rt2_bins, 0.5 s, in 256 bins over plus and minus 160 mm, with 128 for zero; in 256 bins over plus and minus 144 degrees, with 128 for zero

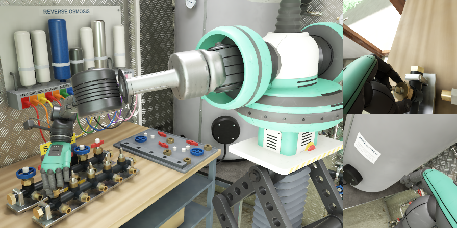R 264 -355 486, -1 0 -100, 88 -48 -1, 96, tips 15 -12 123, 21 106 124, 4 106 125, -13 107 122, -28 104 102. L 341 555 87, 0 0 -100, 82 -58 0, 14, tips 16 -26 124, 15 -67 125, 6 -44 72, -10 -40 64, -21 -40 57. Base. Camera -505 753 597, 77 -56 -32, -58 -81 1

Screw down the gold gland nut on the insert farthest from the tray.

0 128 128 128 128 128 128 0 128 128 128 128 128 128 128 128 128 128 128 128 128 128 128 128 129 127 128 128 80 255 128 127 128 128 128 128 128 128 124 128 128 124 128 128 126 128 128 128
